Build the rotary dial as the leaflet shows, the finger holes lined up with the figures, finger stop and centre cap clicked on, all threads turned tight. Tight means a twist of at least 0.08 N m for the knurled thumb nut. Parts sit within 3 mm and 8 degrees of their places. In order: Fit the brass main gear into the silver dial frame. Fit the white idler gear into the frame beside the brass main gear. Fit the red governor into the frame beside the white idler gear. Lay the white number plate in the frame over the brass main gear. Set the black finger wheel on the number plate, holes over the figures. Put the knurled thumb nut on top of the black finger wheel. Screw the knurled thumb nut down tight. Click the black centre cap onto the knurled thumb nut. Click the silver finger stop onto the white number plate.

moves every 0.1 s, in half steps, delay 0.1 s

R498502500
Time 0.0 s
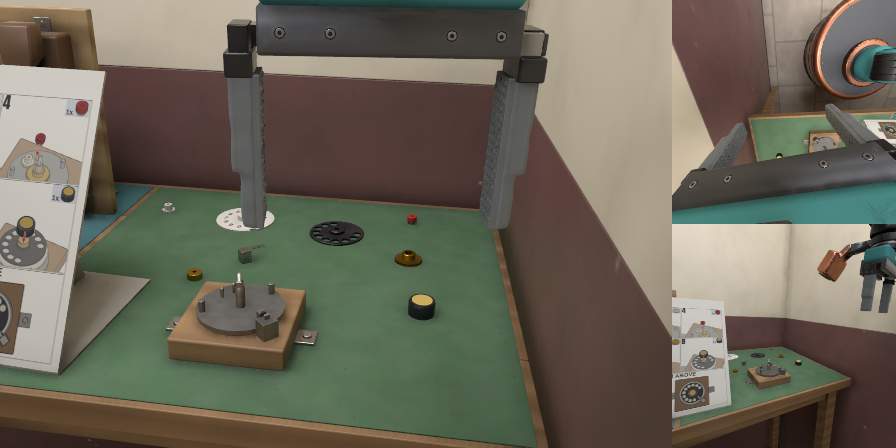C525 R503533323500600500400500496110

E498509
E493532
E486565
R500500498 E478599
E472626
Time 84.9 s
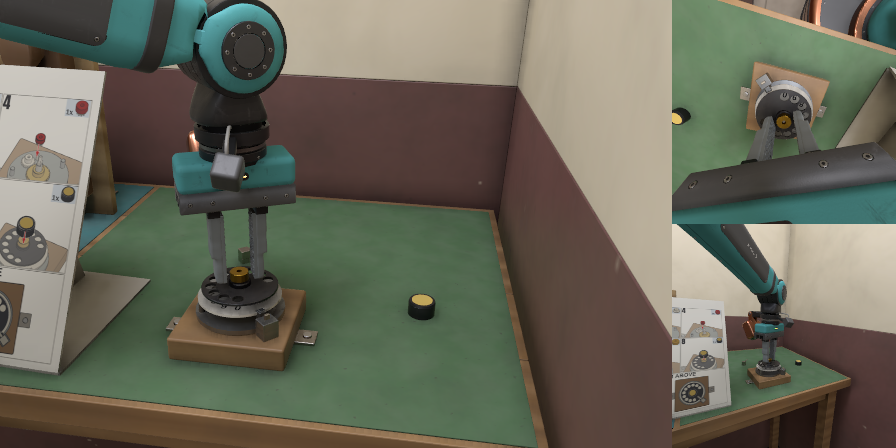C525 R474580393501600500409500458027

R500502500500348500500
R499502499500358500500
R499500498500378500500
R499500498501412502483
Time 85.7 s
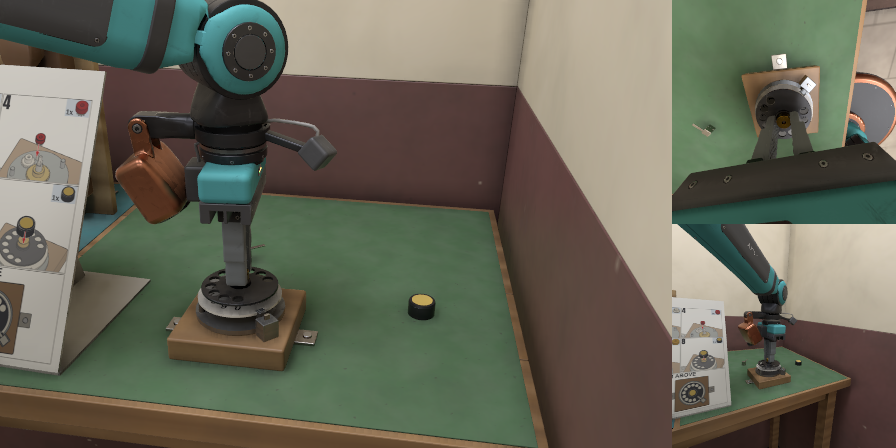C525 R474580393500600501498501400018

R500502500498538500500
R500502500500574500500
R500502500500608500500
R500502500500634500500
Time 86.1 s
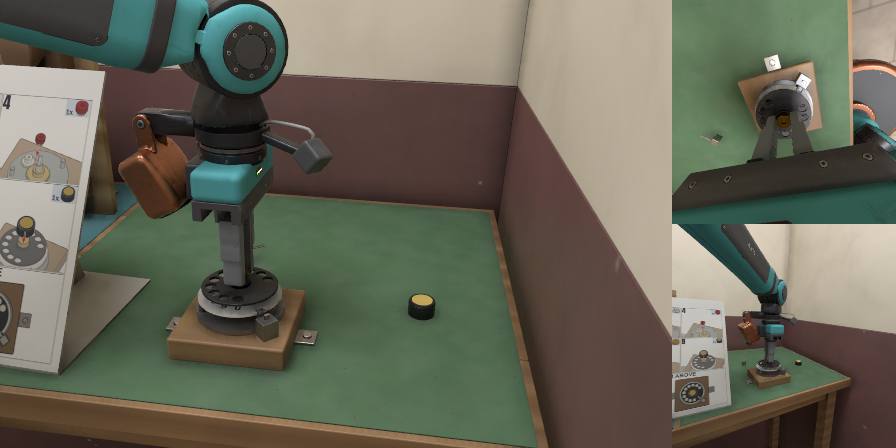C525 R474580393500600500475500403018

R500502500500646500500
R500502500500650500500
R500502500500652500500
R500502500500652500500
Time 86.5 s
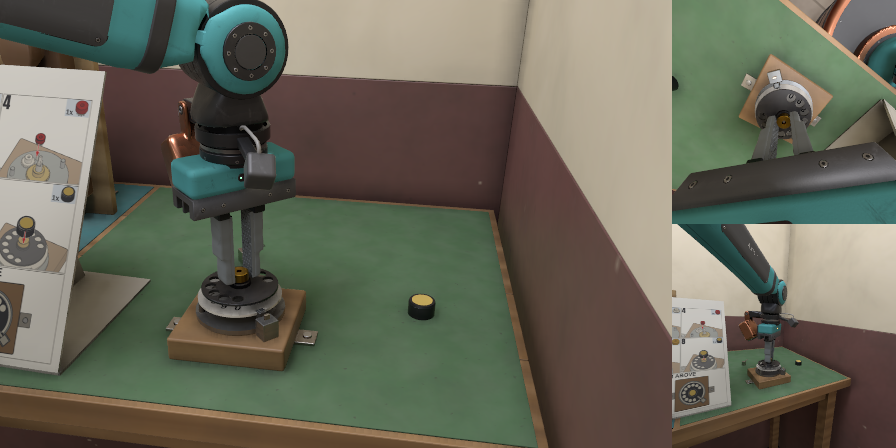C525 R474581393500600500414500449018

R501502498500654500500
R500502498500654500500
R500502498500654500500
R500502498500652500500
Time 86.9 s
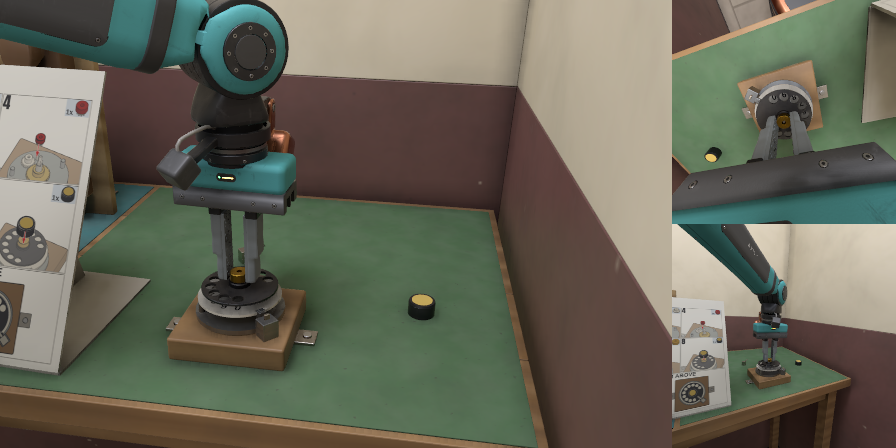C525 R474581393500600500405500530018

R499502498500652500500
R499502498500652500500
R499502499500654500500
R498502499500654500500
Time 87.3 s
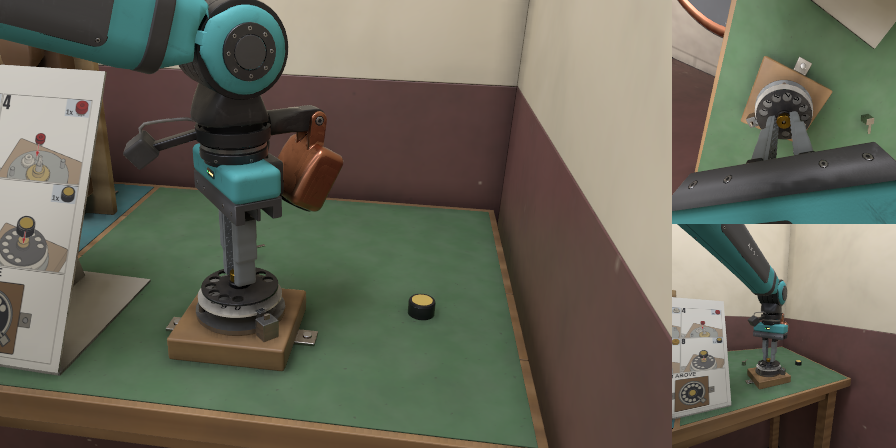C525 R474581393500600500458500591018

R498502499500654500500
R500502500500652500500
R500502500500652500500
R500502500500652500500
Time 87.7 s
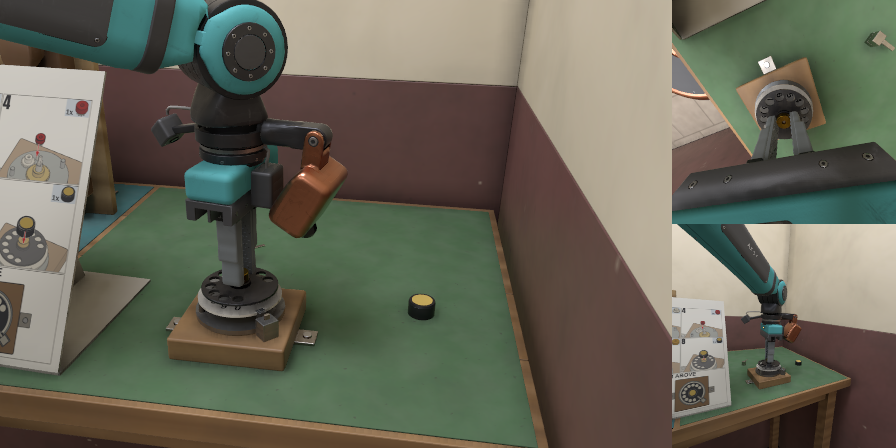C525 R474581393500600500540500592018

R500502500500654500500
R500502500500654500500
R500502500500654500500
R500502500500652500500
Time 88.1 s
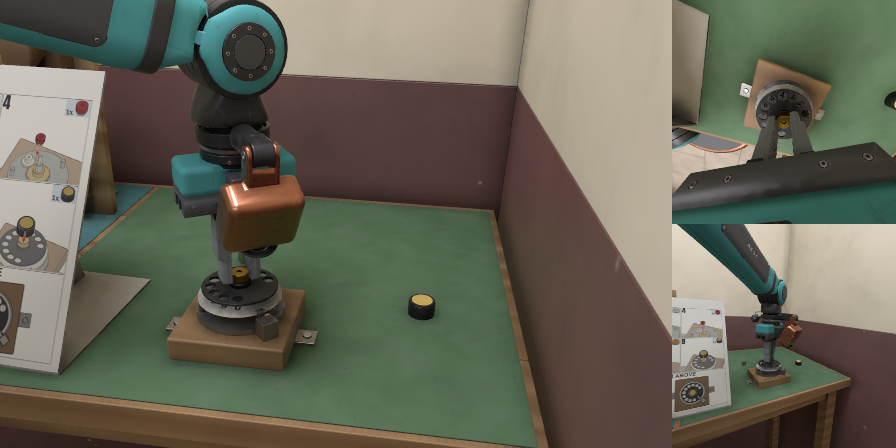C525 R474581393500600500595500531018

R500502500500652500500
R500502500500642500500
R500502500500622500500
R500502500500588500500
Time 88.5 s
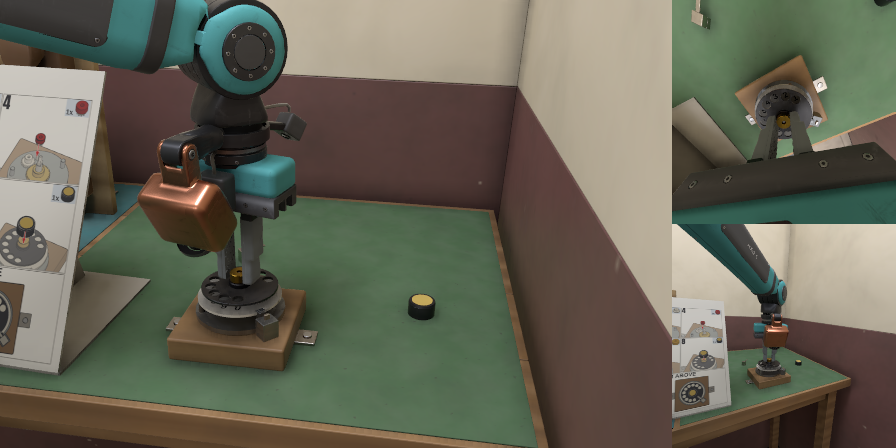C525 R474581393500600500588500453018

R500502500500552500500
hold
hold
hold
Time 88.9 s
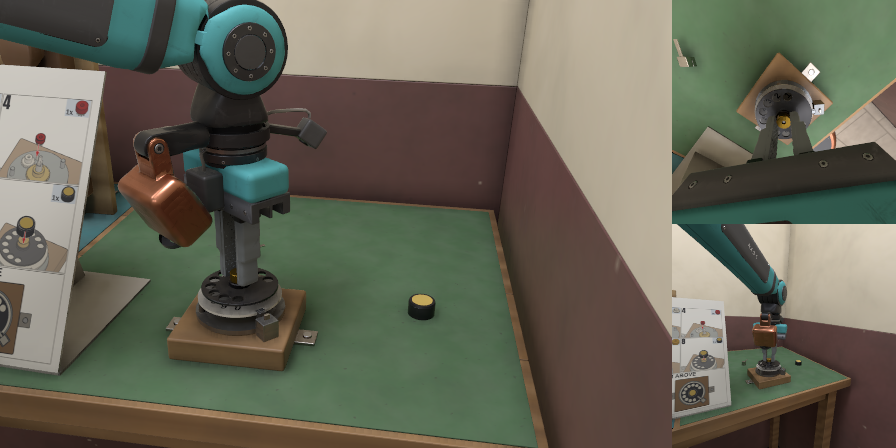C525 R474581393500600500570500428018

hold
R500502500500500500510
R500502500500500500509
hold
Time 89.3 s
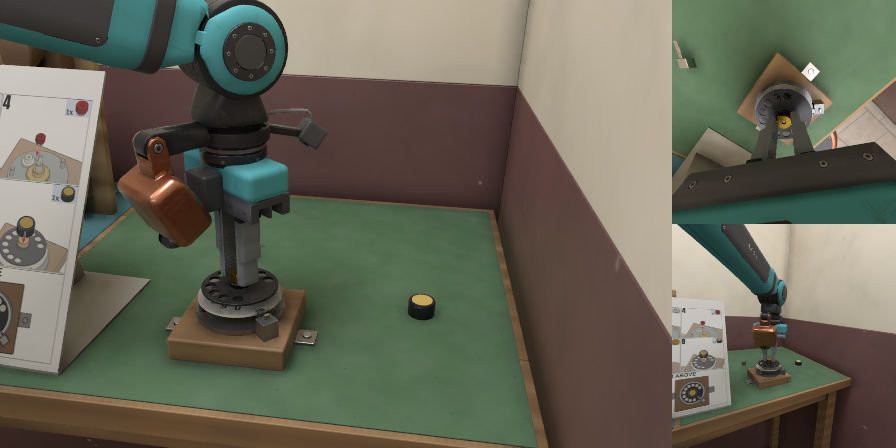C525 R474581393500600500569500428028

hold
R499500499500494500500
R499500499500474500500
R499500499500446500500
R499500499501408499500
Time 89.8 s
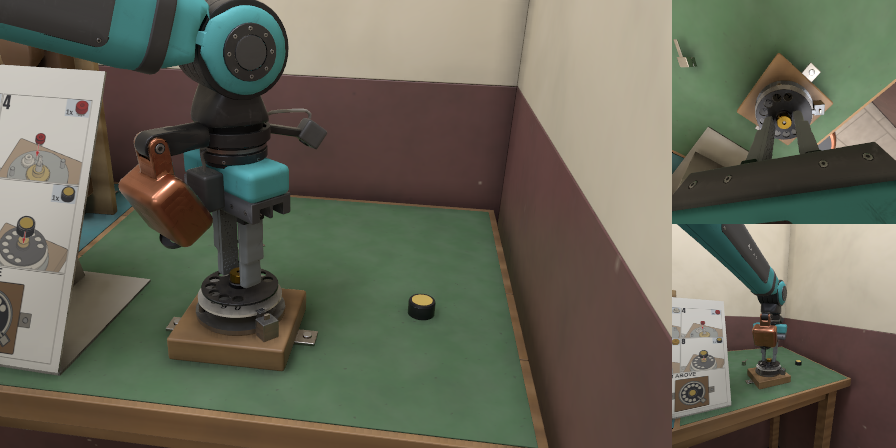C525 R474581393500600500572500430027

R500502500502378499500
R499502498500360500500
R499502498500352500500
R500500498500348500500
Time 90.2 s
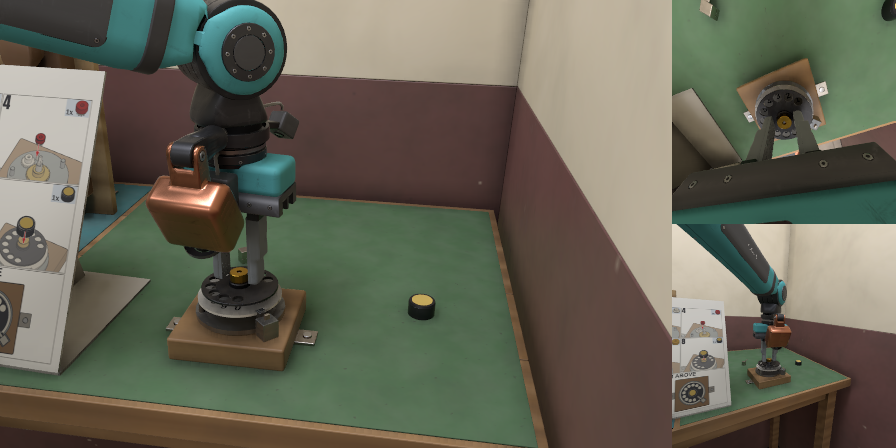C525 R474581393500600500598500480027

R500500498500348500500
R500500498500346500500
R500502500500346500500
R500502500500346500500
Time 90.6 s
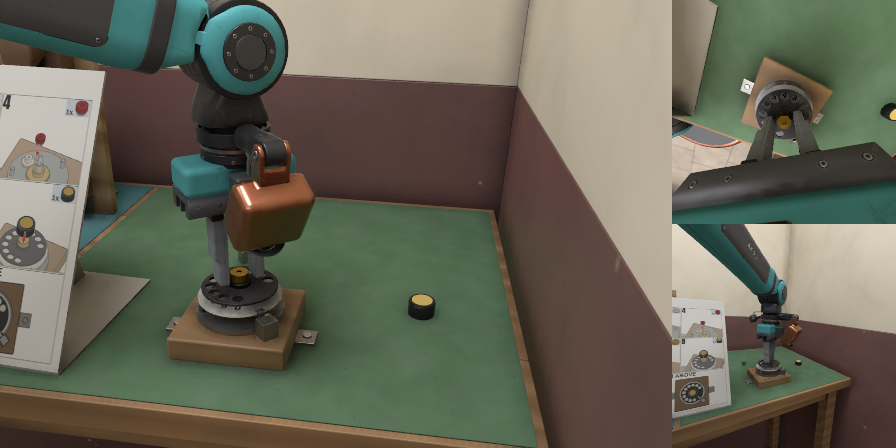C525 R474581393500600500580500559027

R499502499501348499500
R499500498502348499500
R499500498502348499500
R500500498500346500500
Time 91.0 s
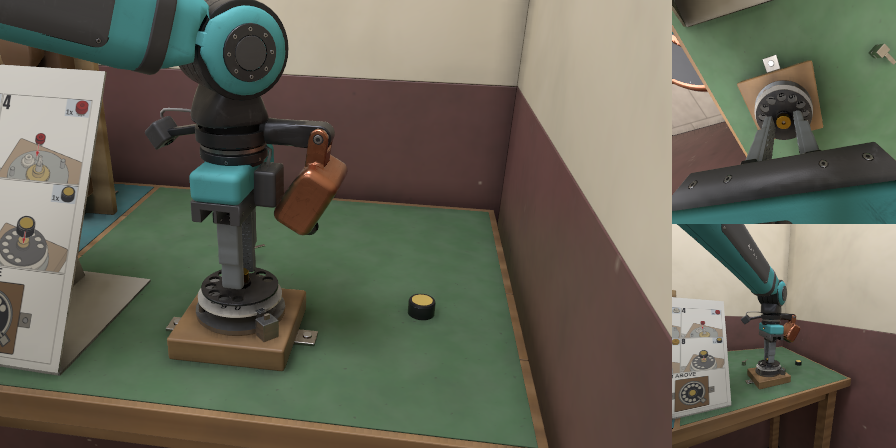C525 R474581393500600500509500600027

R500500498500346500500
R500502500500348500500
R500502500500348500500
R499502499500348500500
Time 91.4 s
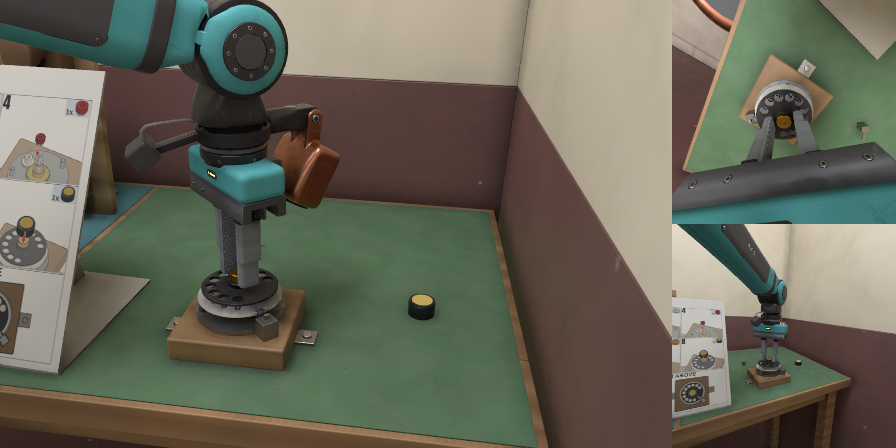C525 R474581393500600500432500573027

R499500498500346500500
R499500498500346500500
R500500498500346500500
R500502498500348500500
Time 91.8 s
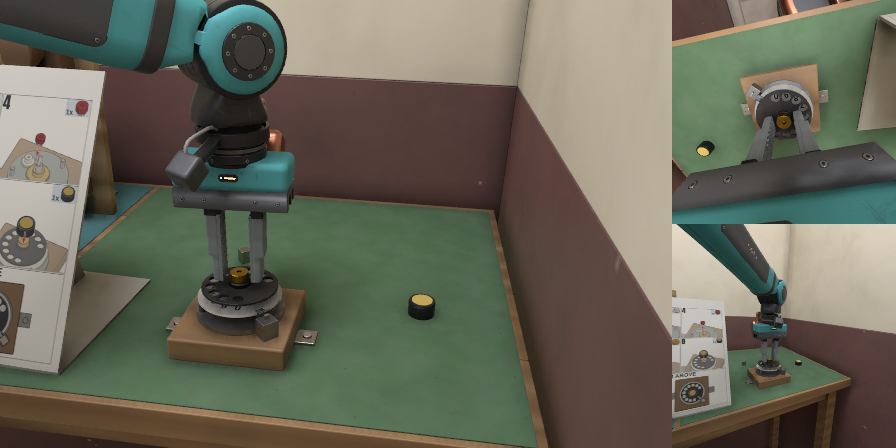C525 R474581393500600500400500498027

R500502498500348500500
R500502500499348502500
R498500499499350502500
R499500498500368500500
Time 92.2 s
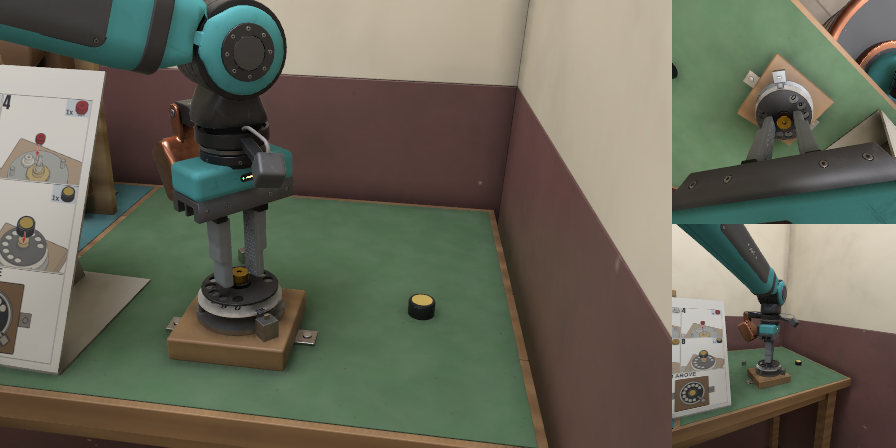C525 R474581393501600500434500425027

R499500498500392500483
R500502500500430500500
R500502500
hold
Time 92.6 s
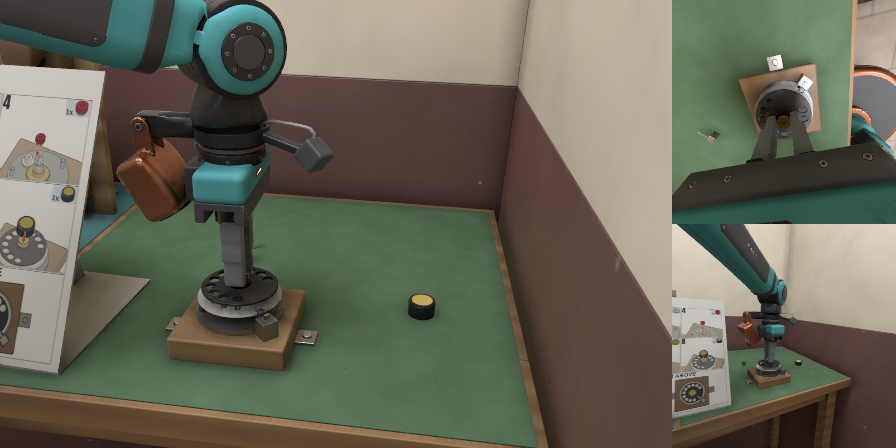C525 R474581393500600500492500400019

R500502500500500500500
R500502500500526500500
R500502500500554500500
R500502500500592500500
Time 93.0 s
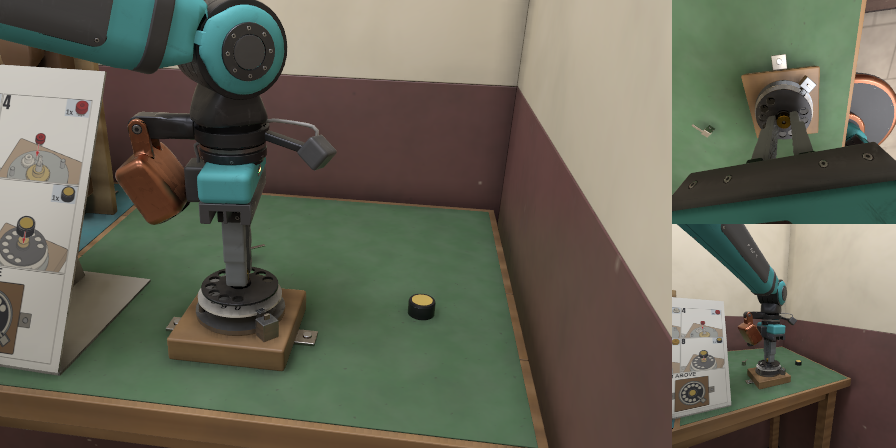C525 R474581393500600500496500400018

R500502500500622500500
R500502500500642500500
R500502500500650500500
R500502500500652500500
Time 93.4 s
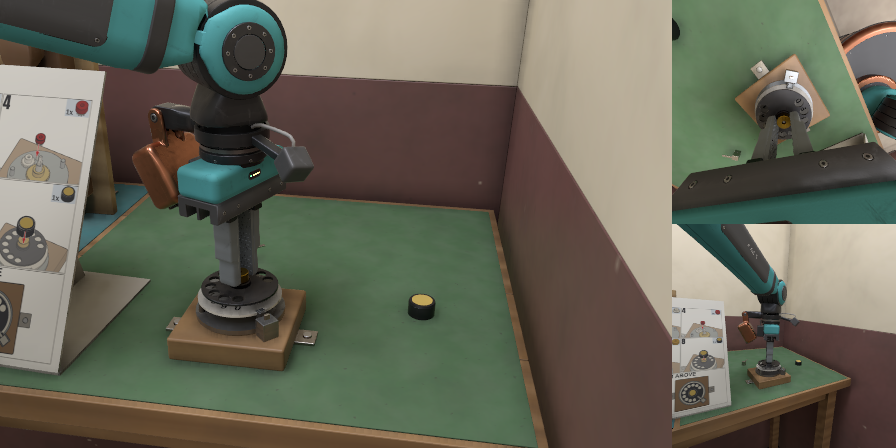C525 R474581393500600500442500418018

R500502500500654500500
R500502500500652500500
R500502500500650500500
R500502500500650500500
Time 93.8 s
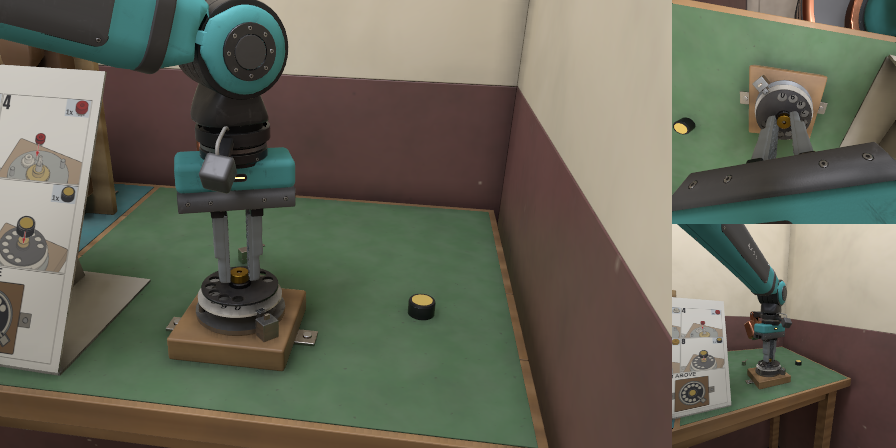C525 R474581393500600500401500488018

R500502500500650500500
R500502500502652499500
R500502500502654499500
R500502500502654499500
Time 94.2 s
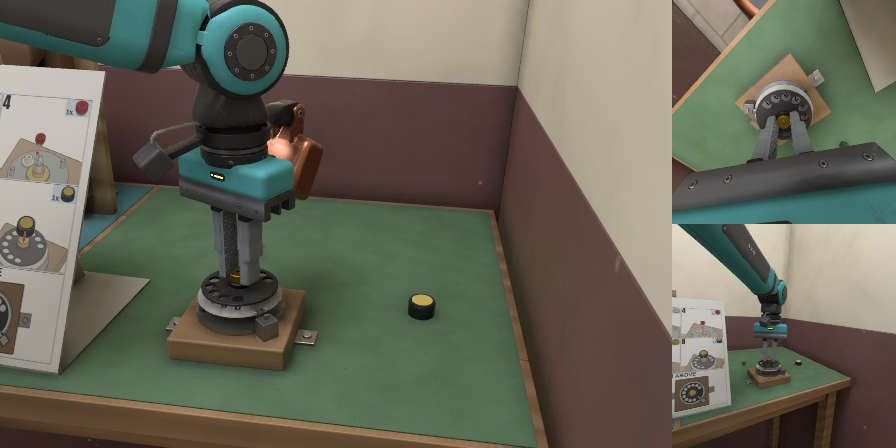C525 R474581393500600500423500564018

R500502500500654500500
R500502500500652500500
R500502500500652500500
R500502500500654500500
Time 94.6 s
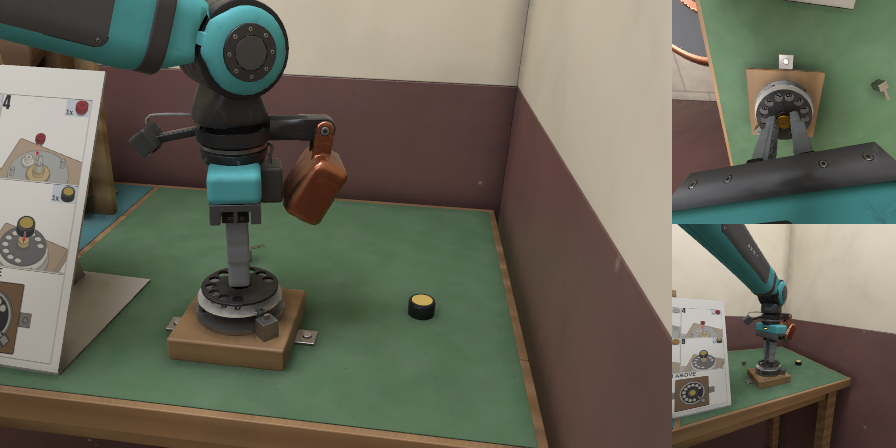C525 R474581393500600500497500600018

R500502500500654500500
R500502500500652500500
R500502500500650500500
R500500500500652500500
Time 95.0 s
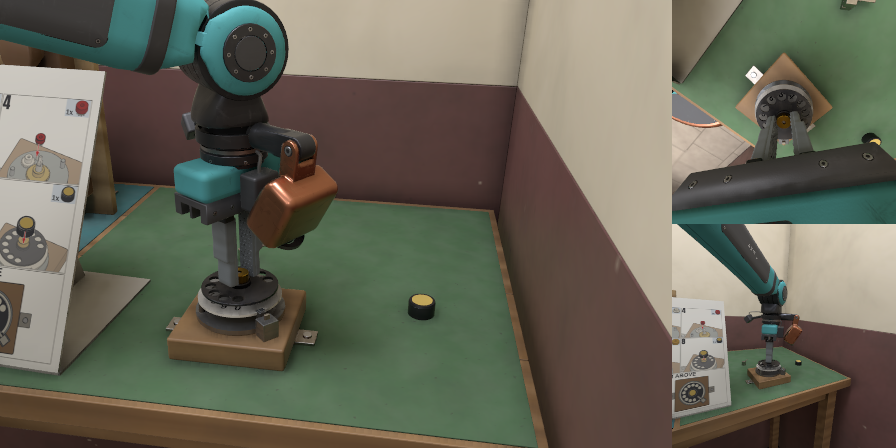C525 R474581393500600500572500570019

R500500500500650500500
R500500500500636500500
R500500500500614500500
R500502498500580500500
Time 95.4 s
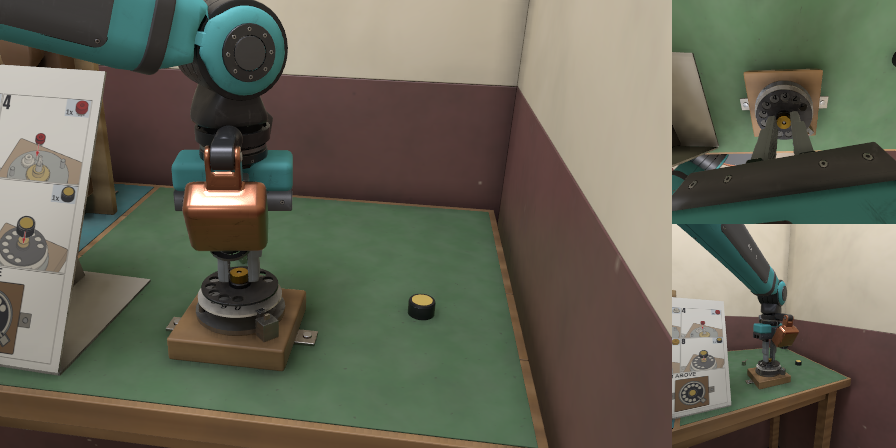C525 R474581393500600500600500497019

hold
hold
hold
hold
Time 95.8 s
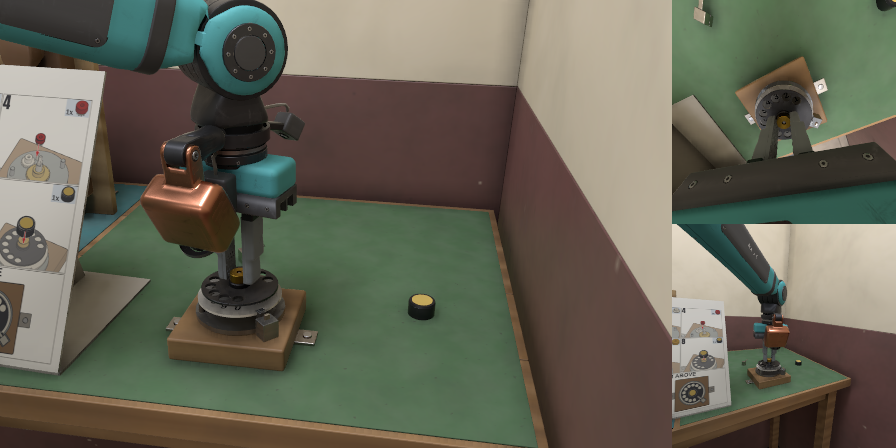C525 R474581393500600500593500463018

hold
R499502498500500500510
R499502498500500500508
hold
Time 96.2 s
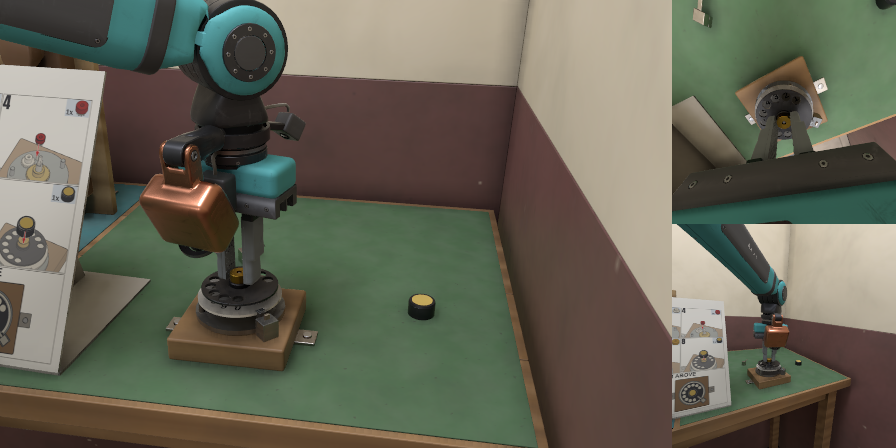C525 R474581393500600500593500463027

hold
R500500500
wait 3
R499500498500474500500
R499500498500444500500
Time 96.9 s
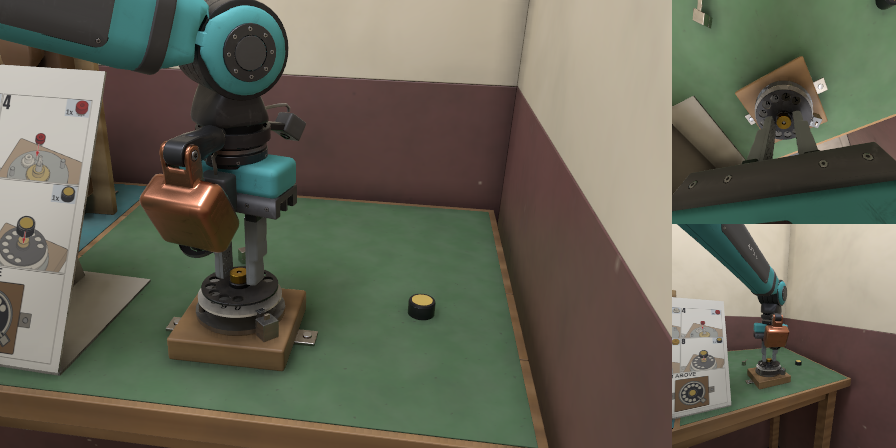C525 R474581393500600500593500463026

R499500498500406500500
R499502498500380500500
R500502500500362500500
R500502500500354500500
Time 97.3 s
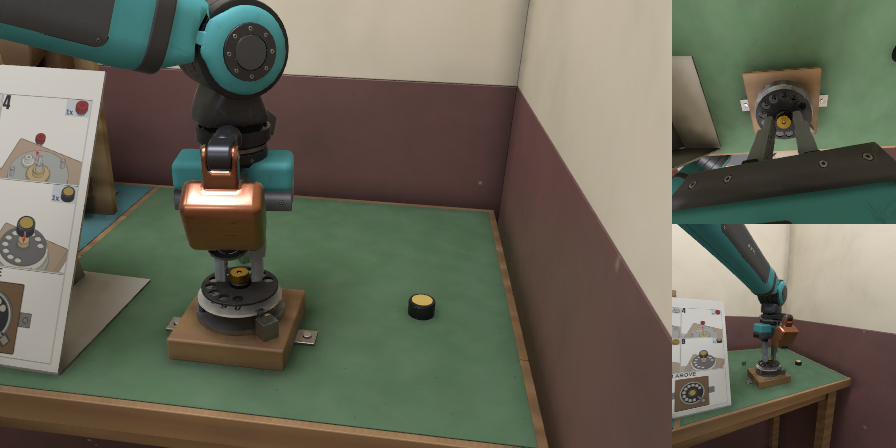C525 R474581393500600500599500512026

R498500500500350500500
R498500499500350500500
R498500499501350498500
R499502499501350499500
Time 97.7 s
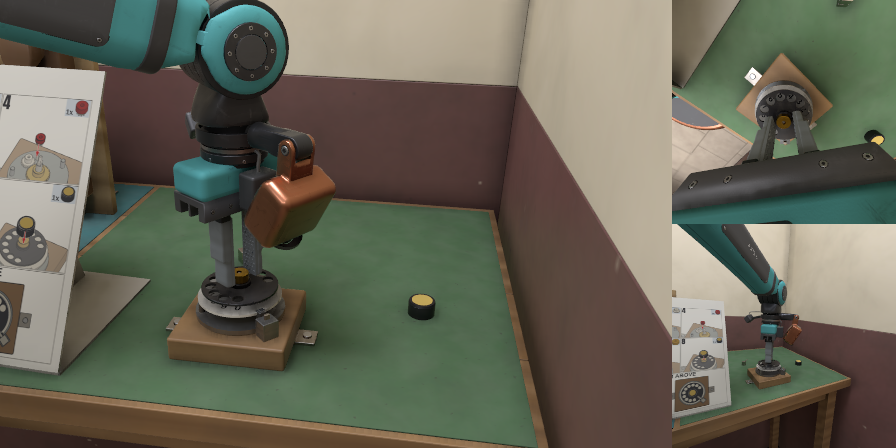C525 R474581393500600500559500580026

R499502498502350499500
R499502498500350500500
R500500498500350500500
R500500498500350500500
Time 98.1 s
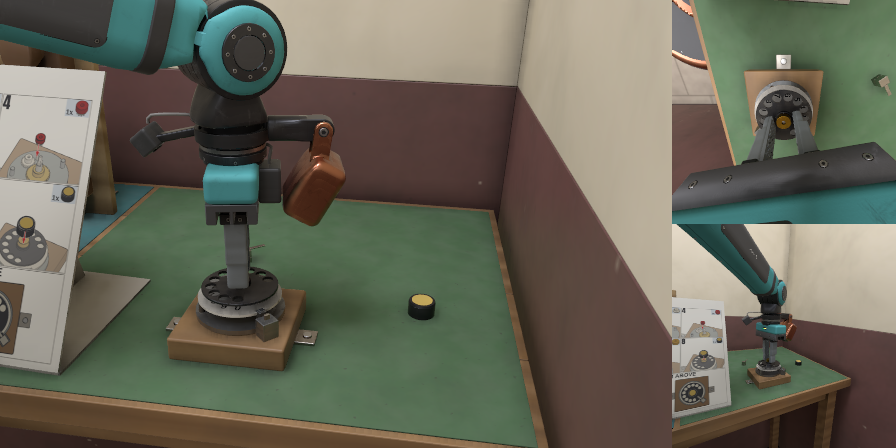C525 R474581393500600500481500598026

R501500498500350500500
R500502500500350500500
R498502499500350500500
R499502498500352500500
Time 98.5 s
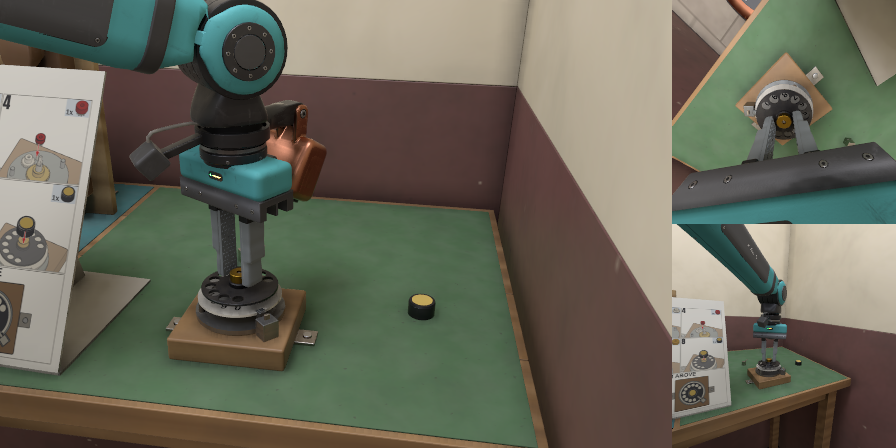C525 R474581393500600500415500553026

R499500498500356500500
R499500498501374502500
R500500500500400502485
R500502500500438500500
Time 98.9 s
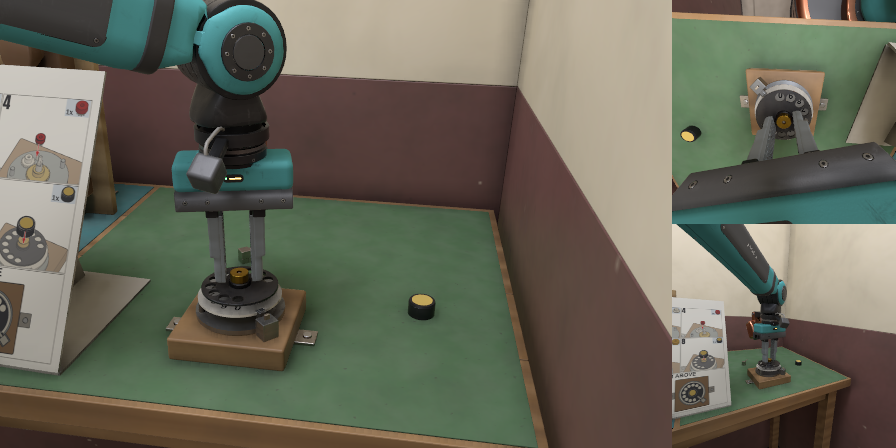C525 R474581393500600500402500480026

R500502500500468500500
hold
R501502498500504500500
R501502498500530500492
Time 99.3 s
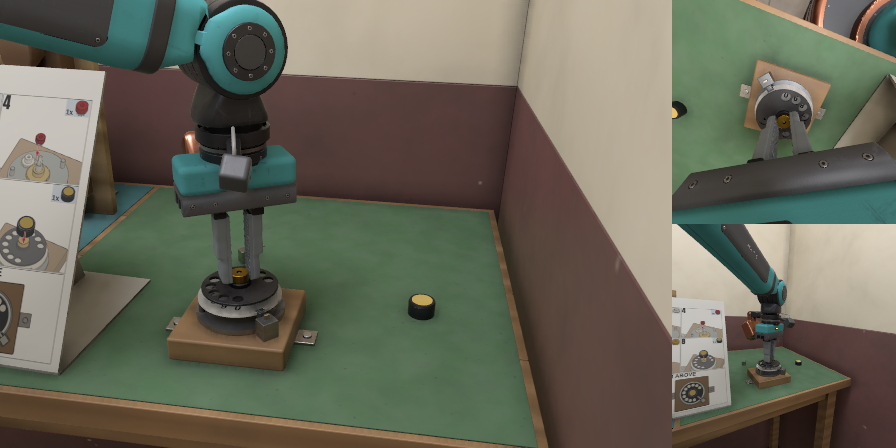C525 R474581393500600500408500461017

R501502498500562500500
R501502498500598500500
R500502500500626500500
R500502500500644500500
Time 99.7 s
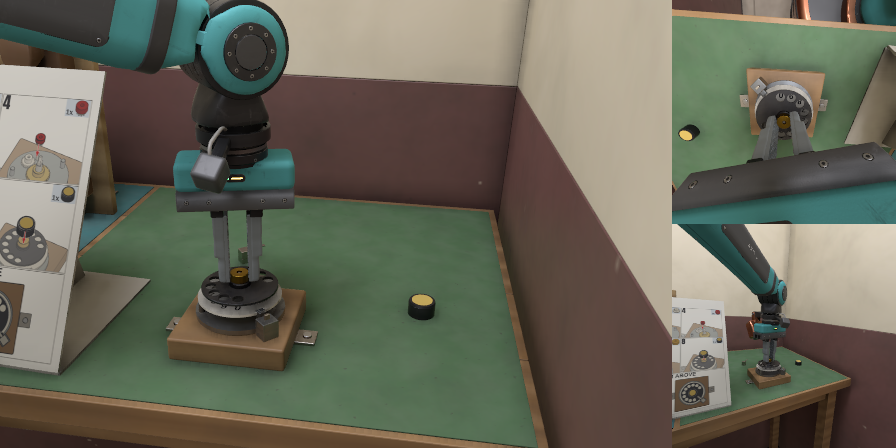C525 R474581393500600500400500494019

R500502500500650498500
R500502498500650498500
R499502498499650498500
R499502498500652500500
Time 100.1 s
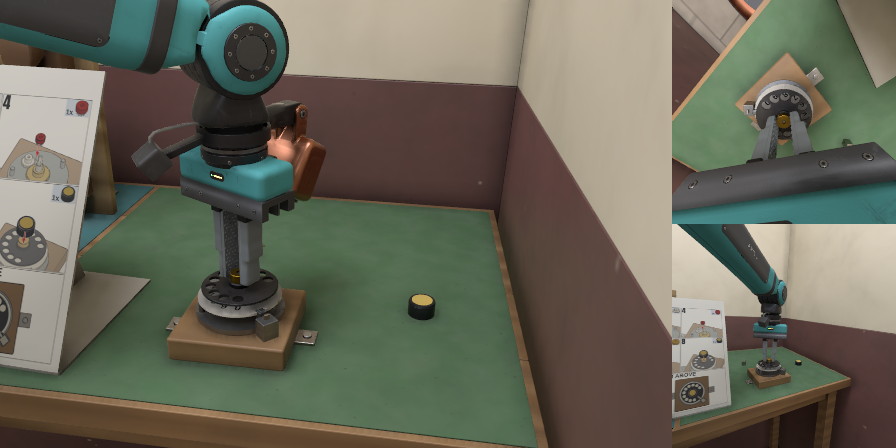C525 R474581393500600500426500567019

R499502499500652500500
R498500499500650500500
R498500499500650500500
R500500500500652500500
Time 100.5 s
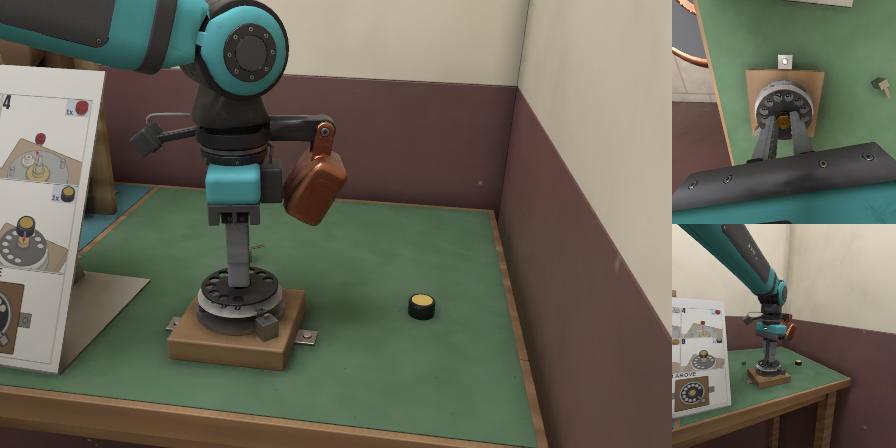C525 R474581393500600500499500600019

R500500500500652500500
R500500500500652500500
R500502500500650500500
R500502500500652500500
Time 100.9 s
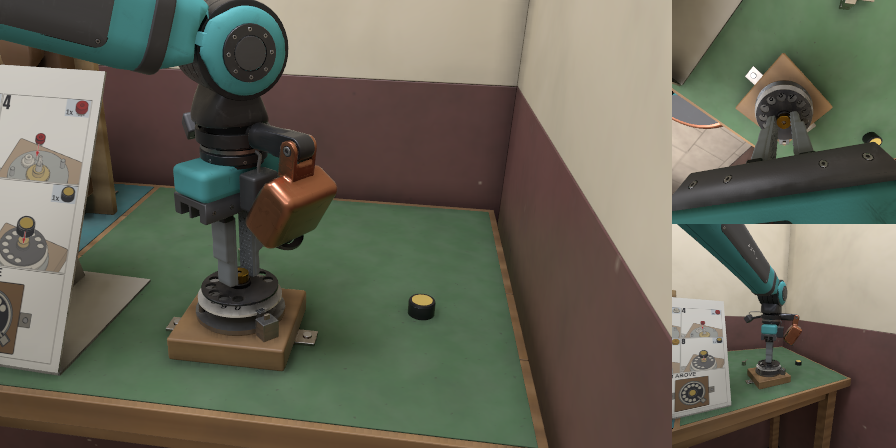C525 R474581393500600500573500569019

R500502500500652500500
R501502498500642500500
R500502498500624500500
R500500498500596500500
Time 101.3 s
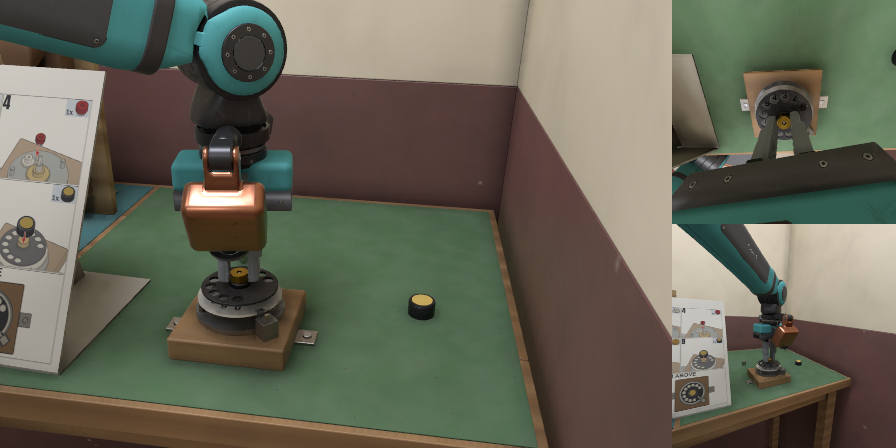C525 R474581393500600500600500496019

R500500498500560500500
hold
hold
hold
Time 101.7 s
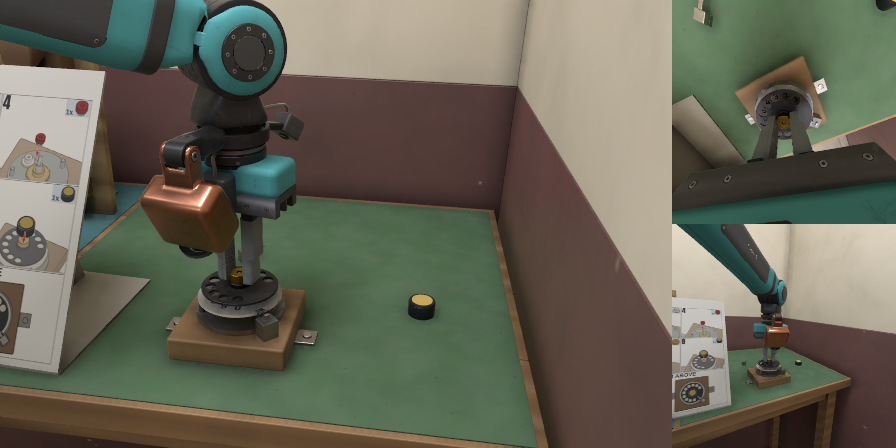C525 R474581393500600500593500463018

hold
R500500500500500500510
R500500500500500500508
hold
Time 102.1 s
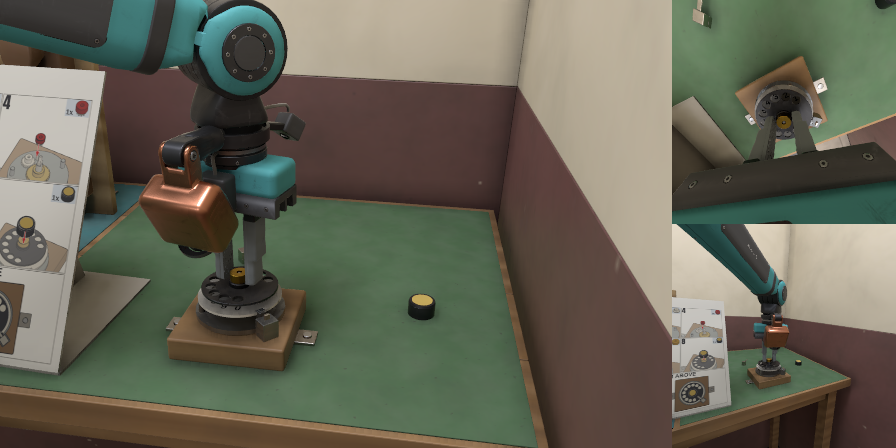C525 R474581393500600500593500462028

R499502498
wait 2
R500490500
R504478500
R526472505500498500500
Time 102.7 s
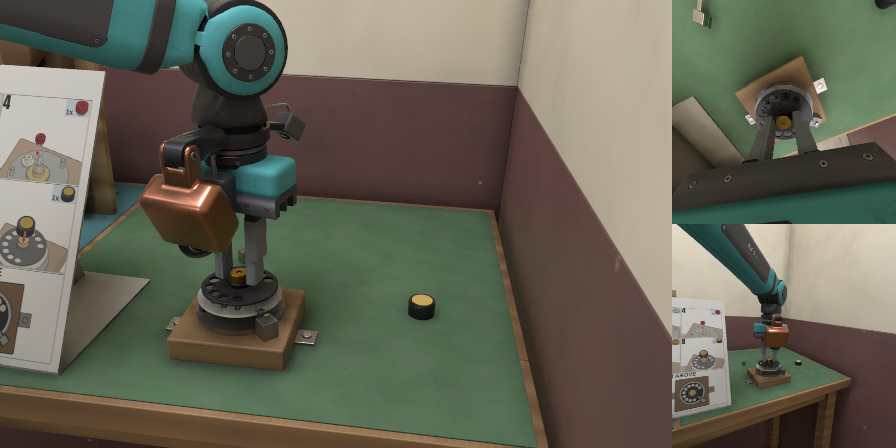C525 R474581393500600500593500462025

R552474511500498500510
R593480523500496500500
R624488530500496500509
R647508534500494500500
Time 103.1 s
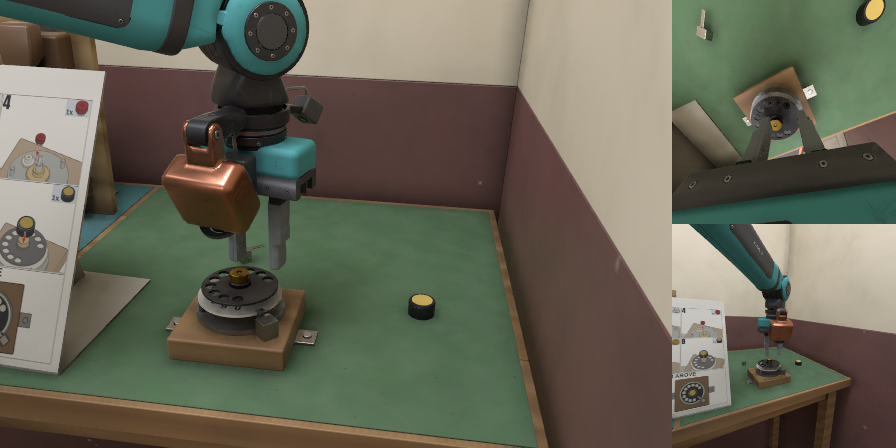C525 R480576394500600500593500463035

R656532536500494500500
R652554534500494500500
R641564531500494500500
R623564524
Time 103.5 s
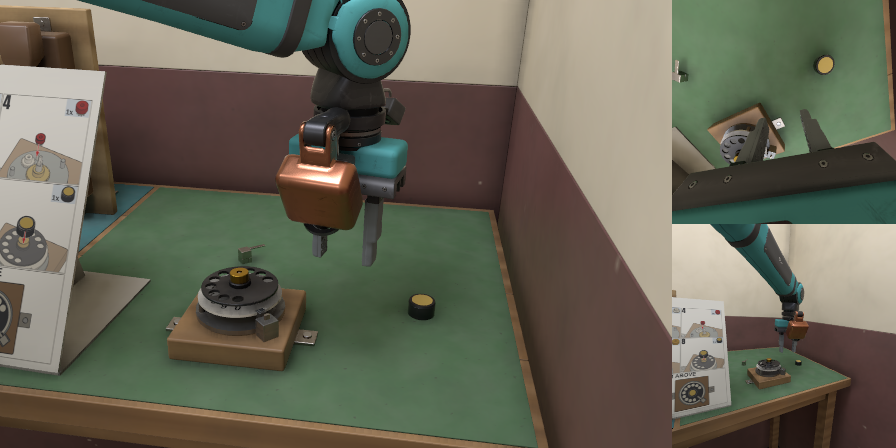C525 R504579400499600500594500466045

R600556520501496497500
R568546513501496497500
R541534507
R520522502
